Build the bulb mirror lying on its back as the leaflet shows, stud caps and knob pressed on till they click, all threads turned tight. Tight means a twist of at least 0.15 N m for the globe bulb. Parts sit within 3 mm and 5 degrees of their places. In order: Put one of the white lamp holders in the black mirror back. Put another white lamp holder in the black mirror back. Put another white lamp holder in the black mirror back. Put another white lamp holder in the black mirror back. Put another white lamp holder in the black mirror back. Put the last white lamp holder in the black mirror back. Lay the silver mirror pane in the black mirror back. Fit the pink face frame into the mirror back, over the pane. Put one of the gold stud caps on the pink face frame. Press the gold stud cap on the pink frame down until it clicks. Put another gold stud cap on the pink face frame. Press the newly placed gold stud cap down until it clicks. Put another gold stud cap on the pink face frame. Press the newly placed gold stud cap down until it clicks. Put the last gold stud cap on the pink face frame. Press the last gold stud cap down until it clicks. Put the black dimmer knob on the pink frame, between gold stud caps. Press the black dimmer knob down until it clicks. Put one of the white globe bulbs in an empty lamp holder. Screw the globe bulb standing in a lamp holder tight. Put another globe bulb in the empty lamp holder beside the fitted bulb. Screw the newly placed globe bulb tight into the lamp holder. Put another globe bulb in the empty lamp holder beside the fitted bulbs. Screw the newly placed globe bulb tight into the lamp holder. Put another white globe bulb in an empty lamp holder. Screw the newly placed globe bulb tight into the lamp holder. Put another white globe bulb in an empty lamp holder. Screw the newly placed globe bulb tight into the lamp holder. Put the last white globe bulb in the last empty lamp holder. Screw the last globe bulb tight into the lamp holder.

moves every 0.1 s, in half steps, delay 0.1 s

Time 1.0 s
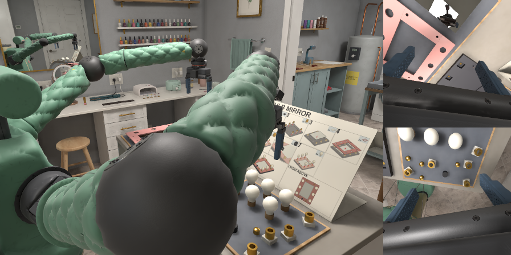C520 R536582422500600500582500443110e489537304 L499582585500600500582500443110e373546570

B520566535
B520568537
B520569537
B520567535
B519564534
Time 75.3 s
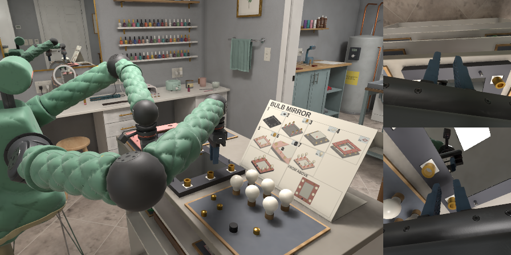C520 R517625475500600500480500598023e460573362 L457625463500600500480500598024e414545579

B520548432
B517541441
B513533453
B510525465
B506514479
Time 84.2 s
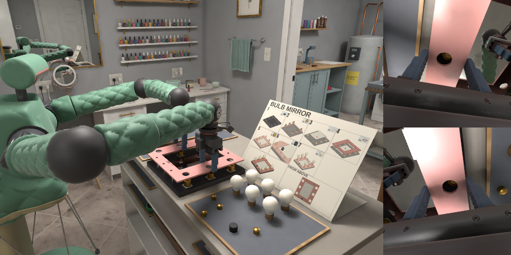C520 R514628473500600501553501415065e438562371 L486627518500600500553501415065e428583630

R498510499 L497510501
hold
hold
hold
R497498503498500499500 L497498503
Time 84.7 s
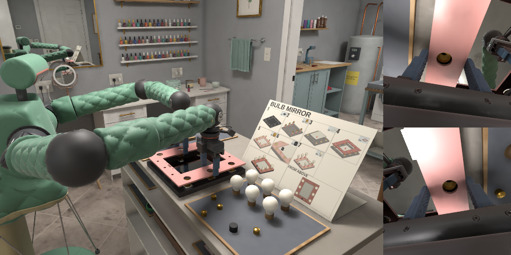C520 R514630472500600500553500415065e438562371 L486630518500600500552500415065e428584630

R498500506 L496502505
L496502505
R497500501 L497500503
L496500501
R496500499 L496500501
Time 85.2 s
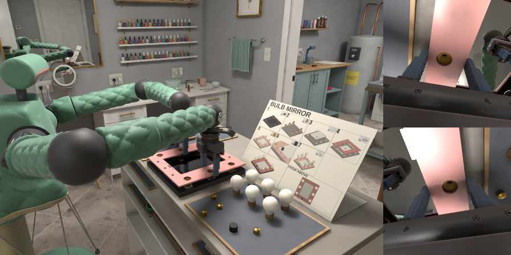C520 R514631472500600500553500415065e439562371 L486631518500600500553500415065e428585630

R497500501 L497500501
R497502501 L497502503
R497500501
hold
hold
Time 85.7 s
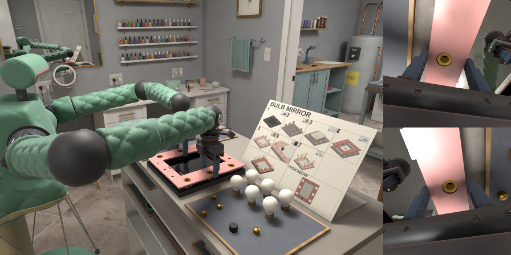C520 R514632472500600500553500415065e439562372 L486632518500600500553500415065e428585631

R498496499 L497498501
R498500499 L497500501
R498502499 L497502501
R497502501 L497504501
R497504501 L497506501
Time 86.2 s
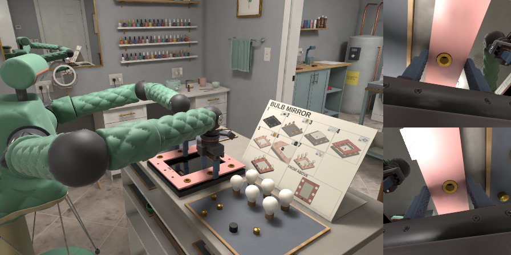C520 R514633472500600500553500415065e439563372 L486633518500600500553500415065e428586631

R496506501 L497506501
R496506501 L496506501
R497502501 L496504501
R497500501
L497498501
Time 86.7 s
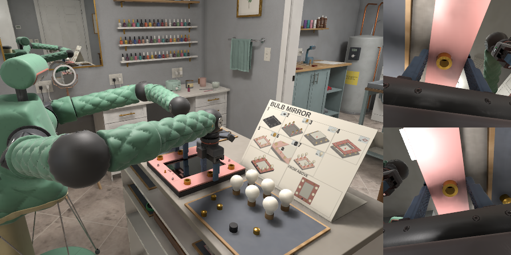C520 R514635472500600500553500415065e439563372 L486636518500600500553500415065e429587631

L497498501
hold
hold
R497496501500500500513 L497496501500500500513
hold
hold
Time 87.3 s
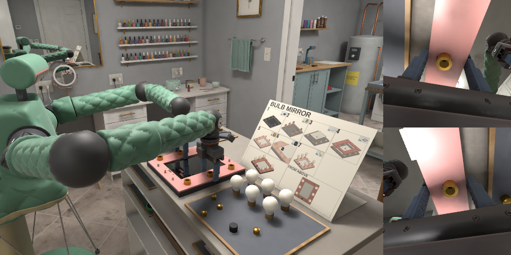C520 R514636472500600500553500415078e439563372 L486636518500600500553500415078e429587631

hold
R498494499 L497494501
R496482499 L494472506
R497468497500500500495 L487448515
R497464484 L469440543
R497468470500500500486 L452446571
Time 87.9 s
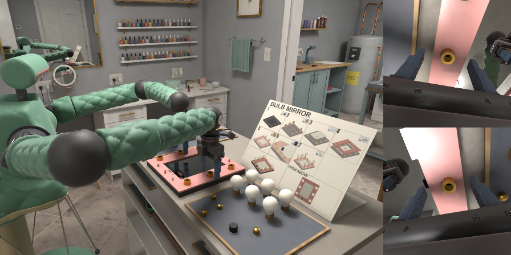C520 R515631471500600500553500415073e438562371 L484628522500600500553500415078e426583635

R500474456e487522477 L443454587
R503478446500500500490e484528472 L441460590
R504486436e480530470 L441464592
R502492435500500500491e480530472 L439466590e444492576
R500496435e481532473 L439466592e438492575
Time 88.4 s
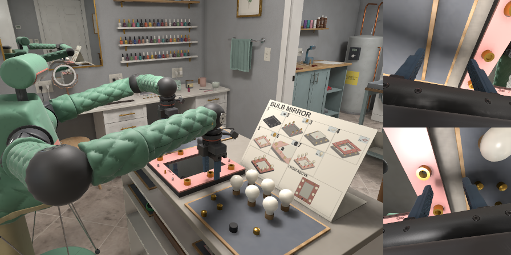C520 R515627456500600500553500415045e430570361 L469618545501600500553499415078e412580657

R501496437500502500493e483530475 L438462594e434494575
R501500446 L439466592e435502569
R500502454498500499496 L442470588e435500563
R499504464 L454484569
R498506472 L467494550
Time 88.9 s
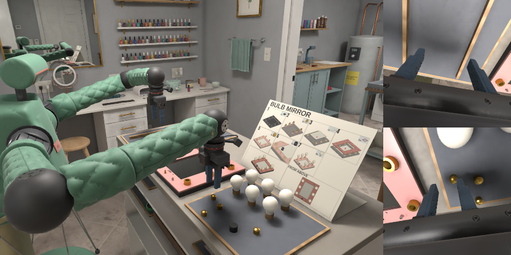C520 R516628443500600500553500415034e424578354 L455611568501600500553499415078e393578676

R499504485 L481500527
R499500496
R497496501500500500500
R497496501
hold
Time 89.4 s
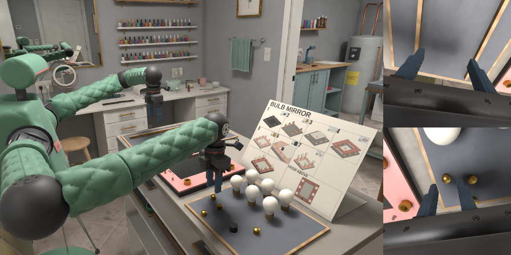C520 R516629441500600500553500415034e424579354 L453611572500600500553500415078e391579679

hold
R497494503 L497498503
R496494505 L496498505
hold
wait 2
R496520501
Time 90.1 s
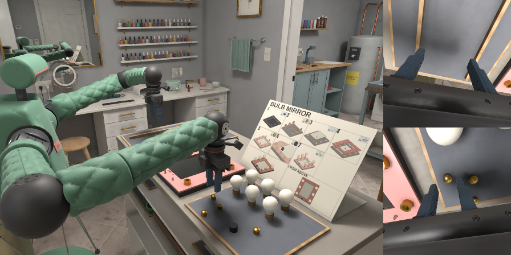C520 R516628441500600500553500415034e424579354 L453611572500600500553500415078e390579679

R496540501
R496546499
R498536499
R497520501
hold
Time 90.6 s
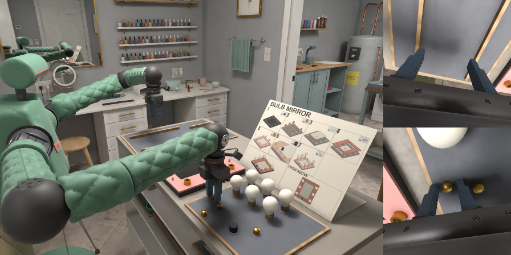C520 R516639441500600500553500415034e424581353 L453611572500600500553500415078e390579679

hold
R496496501500500500475
hold
hold
hold
hold
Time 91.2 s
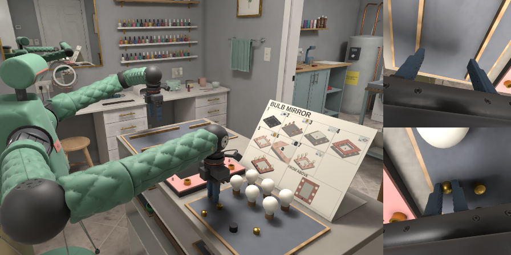C520 R515639441500600500553500415017e424581353 L453611572500600500553500415078e390579679

hold
R497492501
R498468508
R498444520
R500436552e536452539
R501448582
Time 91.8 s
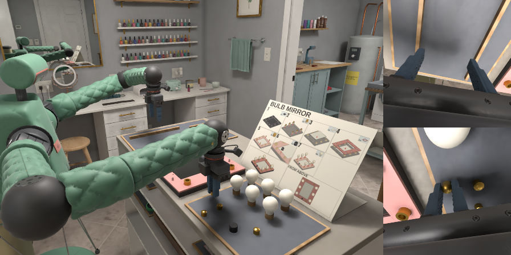C520 R516631444500600500553500415017e426576356 L453611572500600500553500415078e390579679

R502468604
R501486608
R500494609
R502496612e561450585
R500496609e561462585
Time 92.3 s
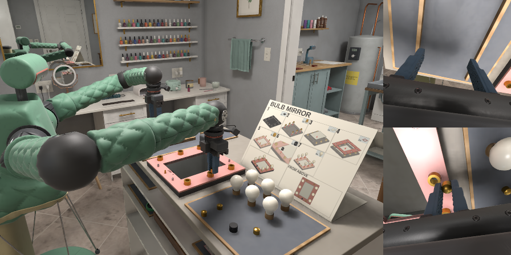C520 R517626471499600500553500415017e440559374 L453611572500600500553500415078e390579679

R502498612
R502496610
R500496609
R500496609e552476599
R502496612e551482601
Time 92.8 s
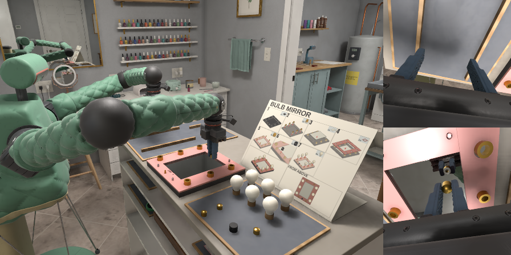C520 R519626500500600500553500415017e453549397 L453611572500600500553500415078e390579679

R500500609e549486602
R502500606
R501512576
R497518541
R497512516
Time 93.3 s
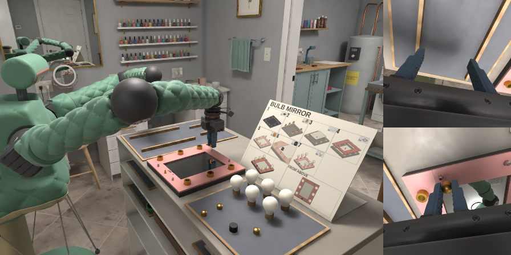C520 R520629525499600500553500415017e461546416 L453611572500600500553500415078e391579679

hold
hold
hold
R497504501
R498508499
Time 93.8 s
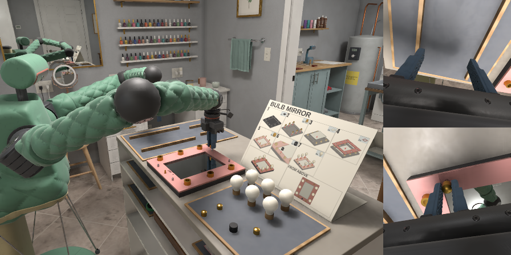C520 R520630526500600500553500415017e462546416 L453611572500600500553500415078e390579679

R498510499
R496508499
R496508499
R497506501
R497504501
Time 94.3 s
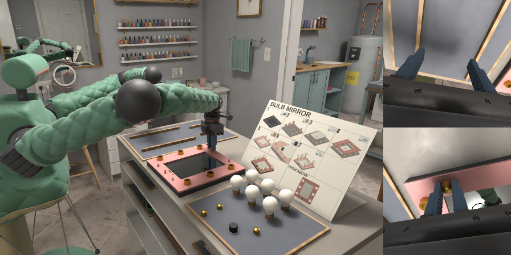C520 R520633526500600500553501415017e462547416 L453611572500600500553500415078e391579679

hold
hold
R498496499500500500510
R498496499500500500507
hold
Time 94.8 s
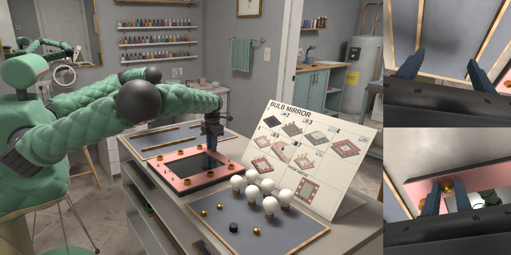C520 R520634525500600500553500415027e462547416 L453611572500600500553500415078e391579679

hold
hold
R496488501
R496480501
R497476501
R497478501
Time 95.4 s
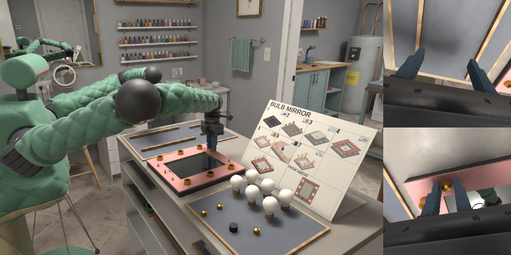C520 R520632525500600500553500415024e461546416 L453611572500600500553500415078e391579679

R497484501
hold
hold
R497496501500500500476
hold
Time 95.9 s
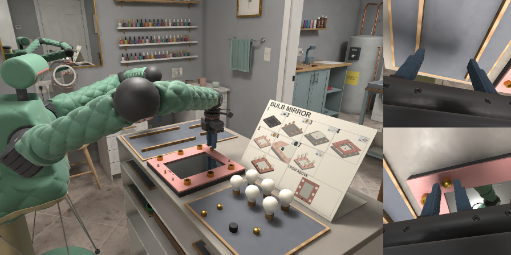C520 R520630526499600500553501415024e461545416 L453611572500600500553500415078e391579679

hold
hold
hold
R497502501
R497508501
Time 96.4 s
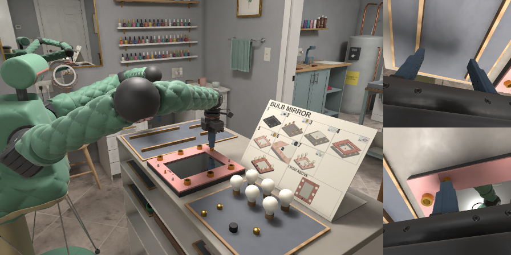C520 R520630526499600500553501415000e461545416 L453611572500600500553500415078e391579679

R498512499
R498518499
R498524499
R498530499
R498532499
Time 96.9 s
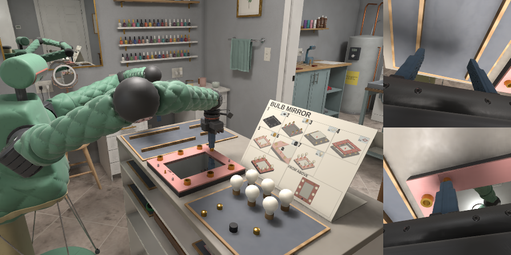C520 R520630526500600501553500415000e462546417 L453611572500600500553500415078e391579679

R498530499
hold
hold
R499506497e509514505
R497484489500500500510e503508497
R498470455500500500507e490506467
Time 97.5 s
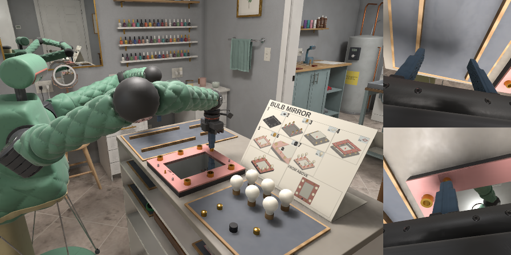C520 R520630526499600500553500415000e461546416 L453611572500600500553500415078e391579679

R494462420501500498509e477506440
R494472395e472518424
R495488391500500500507e474528424 L494494498
R500498391
R501500393497500501504
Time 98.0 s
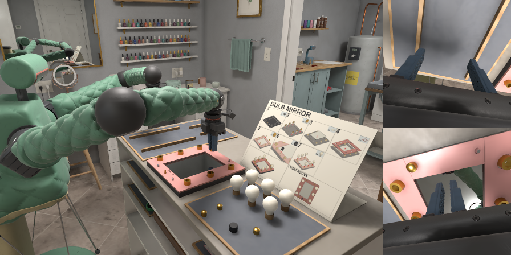C520 R520625502500600501553501415012e451550393 L452610572500600500553500415078e391578679

R500498395
R499498392500500500504
R498496390e464548429
R498496388500500500504e463550433
R498498390e465550440
